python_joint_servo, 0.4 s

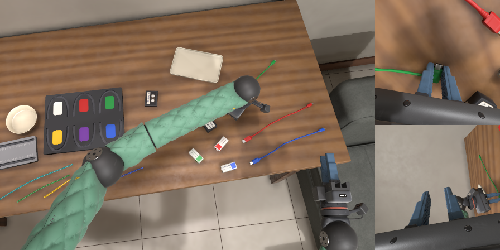R joints 36 21 -30 98 49 -27 -100, 954 -41 272, 77 64 0, 0 0 -100, 26. L joints 60 23 -53 55 -126 91 -64, 1005 265 13, 0 0 -100, -100 -5 0, 15. Torso joints 704. Camera 558 119 1107, 25 22 -94, 65 -76 -1
right.servo_j([0.623, 0.362, -0.518, 1.704, 0.850, -0.479, -1.749])
right.gripper.move(0.026)
left.servo_j([1.044, 0.405, -0.928, 0.968, -2.198, 1.595, -1.125])
left.gripper.move(0.015)
torso.move(0.704)

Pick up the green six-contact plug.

right.servo_j([0.622, 0.363, -0.518, 1.704, 0.850, -0.478, -1.750])
left.servo_j([1.074, 0.402, -0.871, 1.031, -2.216, 1.699, -0.898])
left.gripper.move(0.000)
torso.move(0.706)
